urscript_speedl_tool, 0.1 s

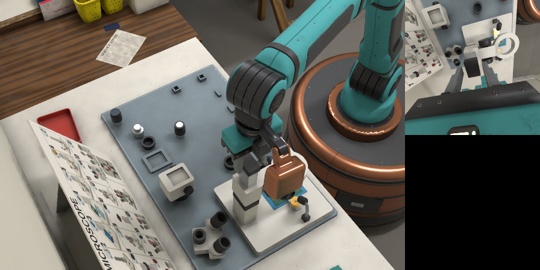R 80 925 614, 0 100 0, 86 0 51, 44. Camera 1183, -1 80 59, 100 2 0

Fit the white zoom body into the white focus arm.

speedl(in_tool([0.060, -0.011, -0.072, 0.02, -0.02, 0.00]), a=5)
rq_move(143)
